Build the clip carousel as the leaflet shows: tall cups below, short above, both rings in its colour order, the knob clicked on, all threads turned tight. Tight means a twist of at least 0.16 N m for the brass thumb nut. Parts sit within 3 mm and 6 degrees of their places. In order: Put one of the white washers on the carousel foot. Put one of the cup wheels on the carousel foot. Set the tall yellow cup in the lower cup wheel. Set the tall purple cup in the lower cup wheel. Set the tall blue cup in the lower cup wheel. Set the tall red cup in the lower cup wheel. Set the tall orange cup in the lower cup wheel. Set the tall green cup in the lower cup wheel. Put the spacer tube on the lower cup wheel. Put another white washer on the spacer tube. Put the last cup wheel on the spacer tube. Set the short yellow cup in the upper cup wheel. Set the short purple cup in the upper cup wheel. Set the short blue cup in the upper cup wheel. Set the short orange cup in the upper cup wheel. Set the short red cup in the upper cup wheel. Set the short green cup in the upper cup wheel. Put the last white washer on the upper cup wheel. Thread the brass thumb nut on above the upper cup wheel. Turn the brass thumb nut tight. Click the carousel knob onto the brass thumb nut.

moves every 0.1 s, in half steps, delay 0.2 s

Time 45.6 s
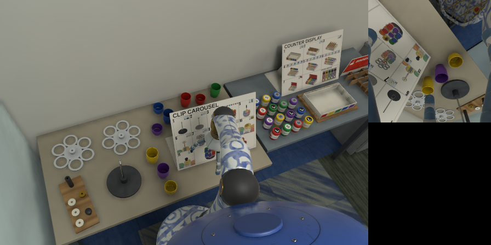C555 R547764397500600499425499434142t500418647i571541647m429541647e545671322

hold
R500494500
R500480500e500482500
R500464500e500464500
R500452500e500454500
R500448500e501456498
R500450500e501456498
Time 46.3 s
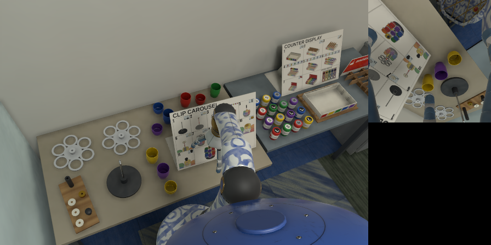C555 R547758397500600500425499434142t500418647i571541647m429541647e545667321

R500458500e500456500
R500468500e498456506
R500484500e498470506
hold
hold
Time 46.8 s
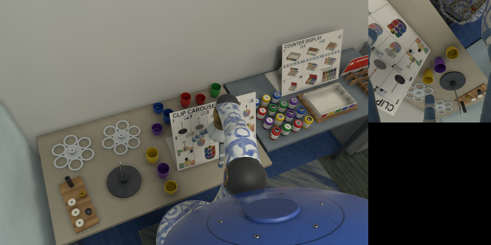C555 R547747397500600499425499434142t500418647i571541647m429541647e545656321

hold
hold
hold
R489506503500502500500
R460524509501506498500
R417550513501510498500
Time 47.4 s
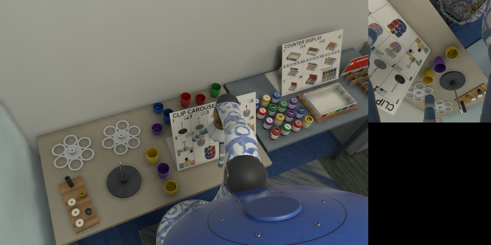C555 R547747397500600499425499434142t500418647i571541647m429541647e545654322

R377574508502514499500
R351592490502518499500
R343598467502520501500
R353594447501520504500
R383578437500518506500
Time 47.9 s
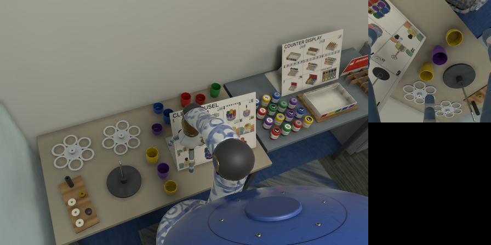C555 R519765397503600500417502444142t500418647i571541647m429541647e540655333

R420554446500512506500
R459528469501506504500
R487510488
hold
hold
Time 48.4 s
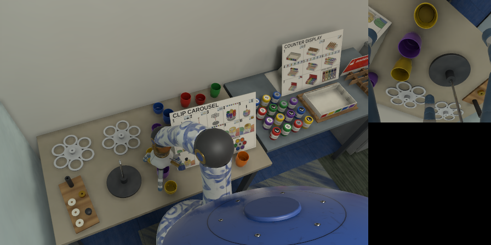C555 R496780386501600500411501454142t500418647i571541647m429541647e529657342

R500498500
R497496497t500505500i496498500m504498500
R490494491t500511500i491495500m509495500
R482492484500502500500t500511500i490494500m510494500
R473494478t500509500i491495500m509495500
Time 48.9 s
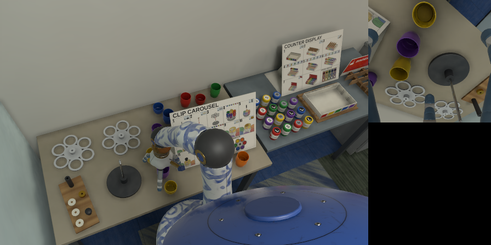C555 R496780385500600500411500454141t500422647i568539647m432539647e530657341

R464498473500504500500t500507500i491495500m509495500
R454500466499504502500t500505500i491495500m509495500
R447502462499506502500t500505500i491495500m509495500
R439504457500506500500t500506500i491495500m509495500
R433506458498506499500t500507500i491494500m509494500
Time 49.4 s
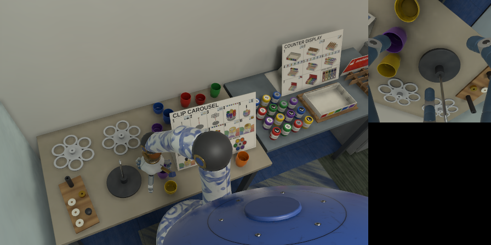C555 R487779378500600500410500456108t500436647i553531647m447531647e528657340

R431508457498506501500t500508500i490494500m510494500
R430510461499506502500t500508500i490494500m510494500
R431512463499506502500t500508500i490494500m510494500
R429514465499506502500t500508500i489494500m511494500e452516501
R428514469499506502500t500509500i490495500m510495500
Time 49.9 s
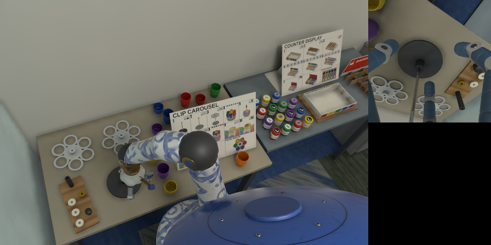C555 R469781367501600500408501462078t500447647i538522647m462522647e520659341

R427514471500508500500t500512499i495497499m505497499
R426516474499508502500t500512500i497498500m503498500
R425518478499508502500t500503499i496498499m504498499
R425518480499508502500t500509498i485492495m515492495
R424520482499508502500t500504500i499500500m501500500
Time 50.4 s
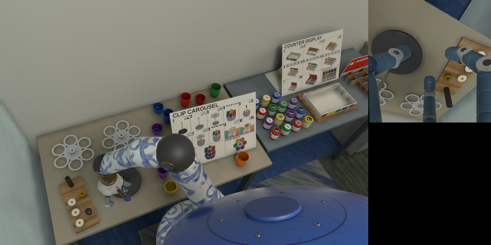C555 R450785359501600500405501468051t500463647i528516647m472516647e506664342

R425522486499508502500i504502501m496502501
R425524493499508502500t500501501
R424526497501508502500
R425530499501510502500
R428530504499512502500
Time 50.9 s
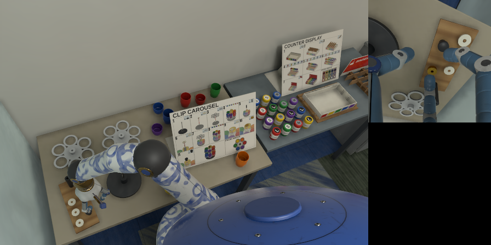C555 R430791356501600499403501475046t500468647i526515646m474515646e491674343

R430534511499512502500
R432538518499512502500
R438540521501512502500
R449540525501512502500
R462540524499512502500
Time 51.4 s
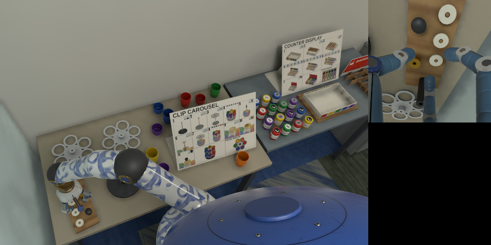C555 R411800358501600499401501486046t500469647i527516646m473516646e477689344

R473538521499512502500
R483534516501510502500
R493526510
R498518506
R499508504
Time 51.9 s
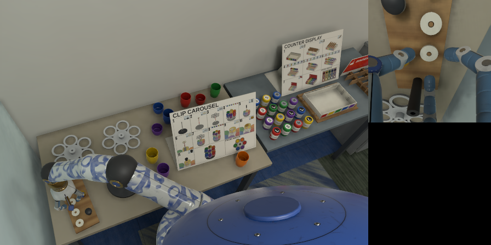C555 R403810363501600499400501496046t500469647i527516646m473516646e469703347

hold
hold
R502514501t500502500i499499500m501499500
R502530501t500505500i496498500m504498500
R500534500498498499500
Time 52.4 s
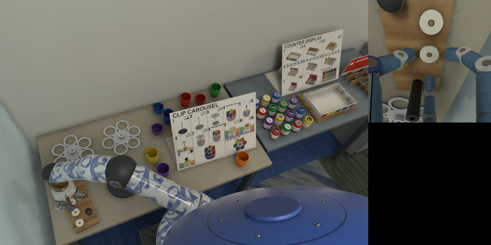C555 R403812364500600500400500496046t500469647i527516646m473516646e469704347

R500524500t500505500i496498500m504498500
R500514500t500505500i496498500m504498500
R500506500t500505500i496498500m504498500
R500500500502502501500t500505500i496498500m504498500
Rt500505500i496498500m504498500
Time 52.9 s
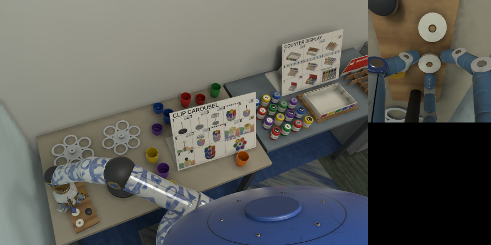C555 R403819364500600499400500495033t500477647i522513646m478513646e467709348

Rt500500499i496497500m499500500
Rt500503499i497498499m503498499
Rt500506497i494496496m508495496
R501498498i495496497m508495497
R502486499m506496497
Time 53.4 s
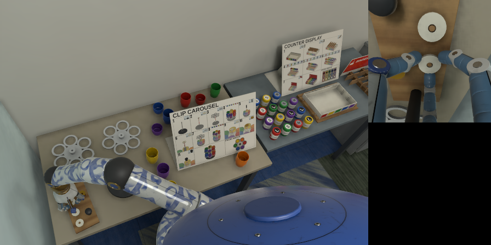C555 R403818364500600500400500496028t500479647i519511647m480512647e467708348

R504472501t500505498
R512460508500502500500
R525450514498504499500i494496497
R542434521498506499500
R555418524500508500500t500506498m507495497
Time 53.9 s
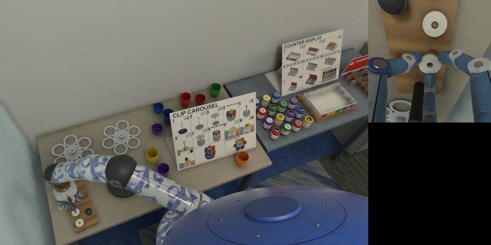C555 R404812365500600500400500497026t500480646i519511646m481511646e469704348

R559402526500508500500t500507498i493496497
R561392526501510498500t500508497i492495496m508494496
R559388526499512498500
R559390526499512498500
R564392531499512498500
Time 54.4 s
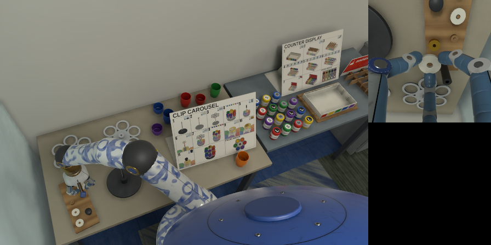C555 R419788371499600500400499504026t500480647i518511646m481511646e483684348

R571400535499514498500
R583418545499514498500
R591438551501512498500
R593462554501510498500
R583484551499510498500
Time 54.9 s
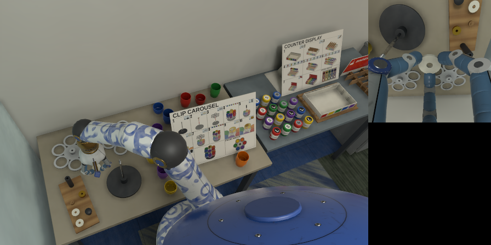C555 R438763380499600499401499516026t500480647i518511646m481511646e502668346

R563500541i493494497
R542508527501504498500
R523508513
hold
hold
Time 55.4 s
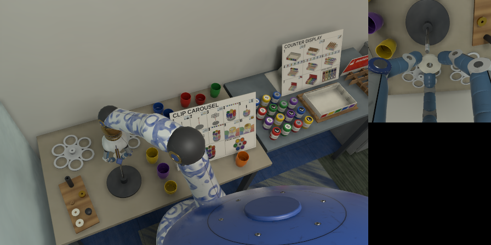C555 R454761391499600499402499522026t500480647i518511646m481511646e513663346

hold
R498514499499500496500
R498530499498500493500
R498534501
R498526499
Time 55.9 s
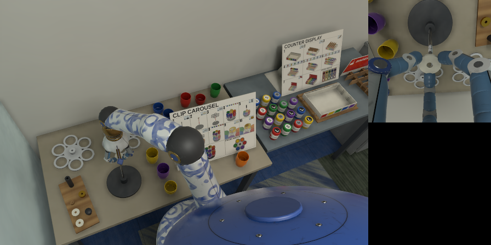C555 R455763391501600499402502522026t500480647i518511646m481511646e512663347

R500518500
R500514500
R500510500
R500508500
R500508500
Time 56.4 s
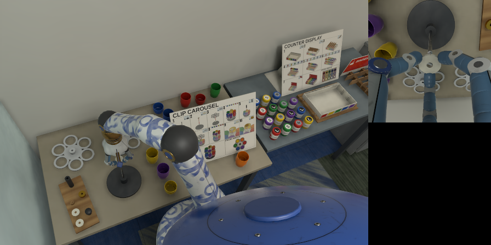C555 R455769391503600498403503522026t500480647i518511646m481511646e509665349

R500508500
hold
hold
hold
R502510501t500507497i495495498m506496498
R502520499t500506497i496496498m505496498
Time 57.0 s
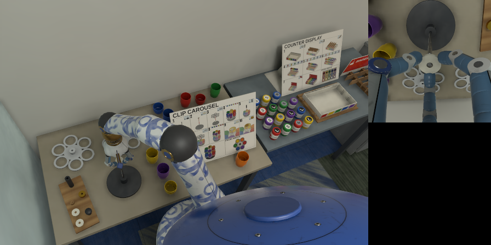C555 R454771391502600498403503522026t500480647i518511646m481511646e508666349

R500524500t500505498i497496499m504497499
R500524500i497497499m503497499
R500520500t500504499i498497499
R500512500
R500506500m503497499
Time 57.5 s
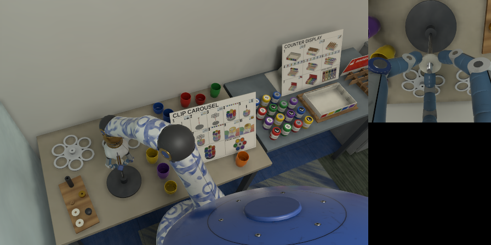C555 R455776391503600498403503522027t500480646i519511647m481511646e507667351

Rt500504498i498498499m502497499
R500502500
R501502498m502498499
Rt500503499
R502502501
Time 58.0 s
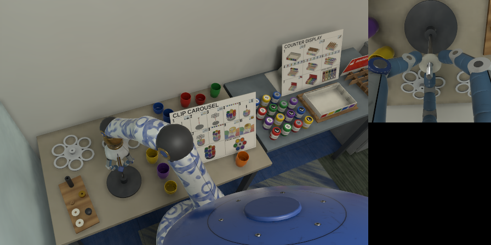C555 R455778391502600498403503522027t500480646i520511647m481511647e506668351

R502508501
R500512500
R500514500
R500514500
hold
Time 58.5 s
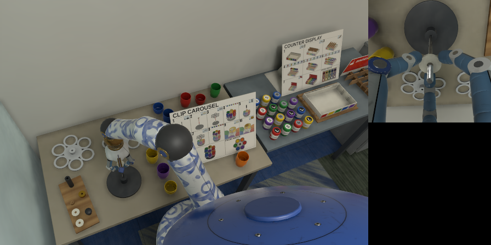C555 R455779391502600498403503522028t500479647i519511647m481511647e505668352

hold
hold
Ri501501500
hold
R500500500
Ri502500500
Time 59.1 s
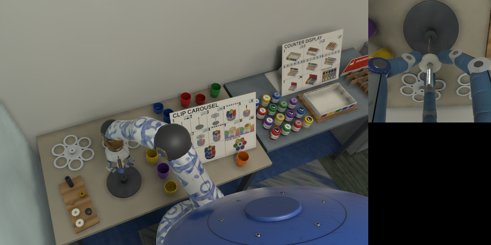C555 R455781391502600498403503522028t500479647i520511647m481511647e504669352

hold
hold
hold
hold
hold
